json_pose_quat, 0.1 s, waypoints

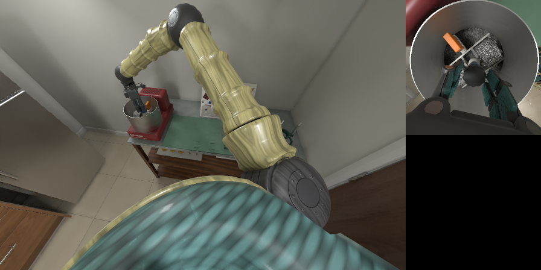R 928 -172 237, 0 0 -100, -98 22 0, 52. Base. Head -39 52. Camera 108 -47 841, 47 -39 -79, -64 -77 0
{"arm": {"position": [0.928, -0.172, 0.237], "rotation": [0.001, 0.625, -0.781, 0.002], "gripper": 0.052}, "base": [0.000, 0.000, 0.000], "head": [-0.689, 0.910]}

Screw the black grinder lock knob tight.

{"arm": {"position": [0.928, -0.175, 0.237], "rotation": [-0.001, 0.842, -0.540, 0.002]}, "head": [-0.680, 0.907]}
